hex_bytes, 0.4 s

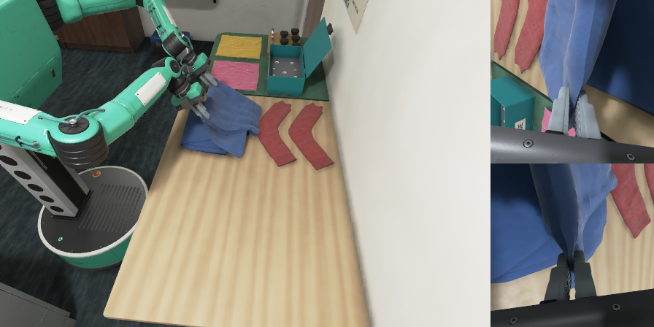R -130 663 767, 53 85 -3, 85 -53 -6, 7. L -115 663 966, 64 77 -5, -77 64 6, 8. Base. Camera 804, 2 77 63, 100 -3 0

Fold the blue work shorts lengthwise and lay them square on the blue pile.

7F86EA83F807810812F5980092081B84F8017FAF4C800800800
